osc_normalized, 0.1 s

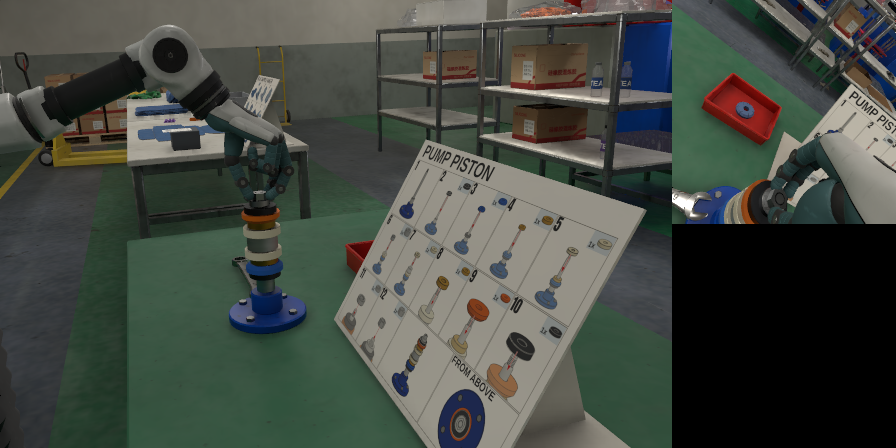R 578 -464 1002, 0 0 -100, 98 -17 0, 14, tips 13 32 124, 23 60 125, 5 63 125, -10 40 59, -21 39 54. Base. Camera 333 -1316 1209, 38 88 -29, 91 -40 -4

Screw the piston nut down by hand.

[0.000, 0.000, 0.000, -0.003, -0.003, -0.331, 1.00, -0.002, -0.016, 0.006, 0.000, 0.000, 0.000, 0.000, 0.000, 0.000, 0.000, 0.000, 0.000, -0.002, 0.007, -0.009, 0.000, 0.000, 0.000]
